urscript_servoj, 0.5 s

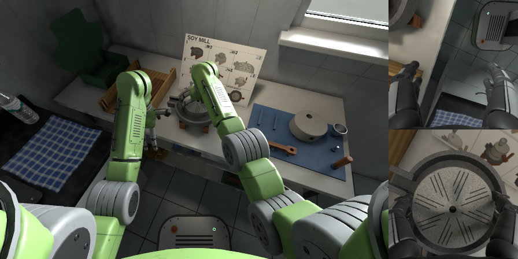R joints -18 18 61 18 26 -93 122, 669 -19 113, 32 7 -94, 22 -97 0, 126, tips 20 -79 141, 18 76 142, -18 79 141, -18 -81 140. L joints -4 -26 90 52 114 154 120, 465 169 160, 0 0 -100, -100 -2 0, 126, tips 18 74 147, 18 -74 147, -18 -74 147, -18 74 147. Torso joints 672. Base. Camera 102 0 754, 53 0 -85, 0 -100 0
servoj([-0.3057, 0.3150, 1.0638, 0.3104, 0.4529, -1.6146, 2.1347]) # right
rq_move(0) # right
set_thumb([0.020, -0.079, 0.141]) # right
set_index([0.018, 0.076, 0.142]) # right
set_middle([-0.018, 0.079, 0.141]) # right
set_ring([-0.018, -0.081, 0.140]) # right
servoj([-0.0738, -0.4554, 1.5621, 0.9097, 1.9971, 2.6953, 2.0894]) # left
rq_move(0) # left
set_thumb([0.018, 0.074, 0.147]) # left
set_index([0.018, -0.074, 0.147]) # left
set_middle([-0.018, -0.074, 0.147]) # left
set_ring([-0.018, 0.074, 0.147]) # left
set_torso([0.672])
set_base([0.000, 0.000, 0.0000])

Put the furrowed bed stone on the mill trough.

servoj([-0.3055, 0.3157, 1.0599, 0.3062, 0.4552, -1.6161, 2.1361]) # right
set_thumb([0.019, -0.088, 0.138]) # right
set_index([0.018, 0.088, 0.139]) # right
set_middle([-0.018, 0.090, 0.138]) # right
set_ring([-0.018, -0.098, 0.132]) # right
servoj([-0.0734, -0.4515, 1.5619, 0.9058, 1.9967, 2.6958, 2.0887]) # left
set_base([0.000, 0.000, 0.0003])
